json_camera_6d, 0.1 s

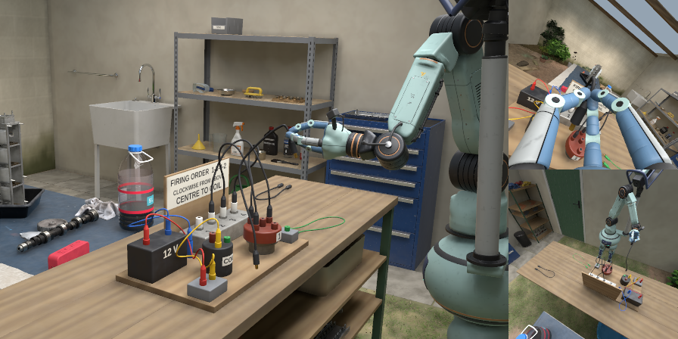R 101 -89 1396, -88 -19 44, 48 -24 84, 0, tips 0 -14 148, 4 1 149, -5 2 149. Base. Camera 1491, 3 -97 -24
{"arm": {"position": [0.101, -0.089, 1.396], "rotation": [0.051, -0.951, -0.304, 0.479, -0.243, 0.844], "gripper": 0.000, "thumb": [0.000, -0.014, 0.148], "index": [0.004, 0.001, 0.149], "middle": [-0.005, 0.002, 0.149]}, "base": [0.000, 0.000, 0.000]}

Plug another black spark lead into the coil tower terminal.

{"arm": {"position": [0.082, -0.045, 1.414], "rotation": [0.090, -0.941, -0.325, 0.584, -0.215, 0.783], "gripper": 0.031, "thumb": [0.000, 0.010, 0.134], "index": [-0.026, -0.015, 0.124], "middle": [0.026, -0.014, 0.123]}, "base": [0.000, 0.000, 0.000]}
